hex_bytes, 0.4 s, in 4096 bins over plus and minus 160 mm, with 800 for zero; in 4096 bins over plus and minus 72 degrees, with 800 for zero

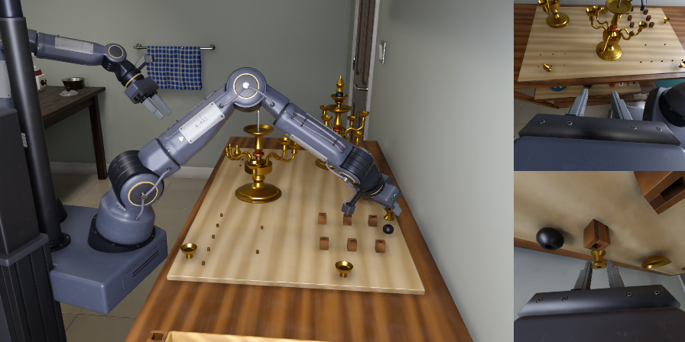R 360 540 1121, 57 71 42, -59 0 81, 27. L -288 352 1402, 66 73 -17, -25 0 -97, 42. Base. Camera 581, 0 36 93, 100 0 0

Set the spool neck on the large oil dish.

70C95D5D07B67FF7B1FFF8008008008008008009D7800800800
